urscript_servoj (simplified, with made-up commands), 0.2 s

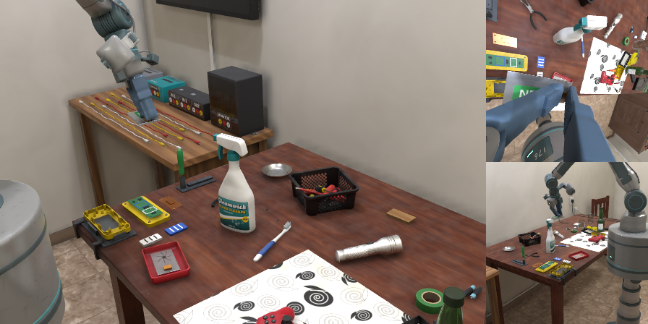R joints 18 26 111 -31 54 -130, 450 -244 348, -23 -36 -90, -69 -60 41, 9. Torso joints 296. Base. Camera -706 -739 780, 88 20 -42, 20 -98 -5
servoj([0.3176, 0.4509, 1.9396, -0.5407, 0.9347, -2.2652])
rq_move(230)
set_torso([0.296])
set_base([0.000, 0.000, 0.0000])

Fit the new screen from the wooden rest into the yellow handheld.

servoj([0.3188, 0.4513, 1.9387, -0.5388, 0.9337, -2.2679])
rq_move(235)
set_base([-0.012, 0.044, 0.0503])
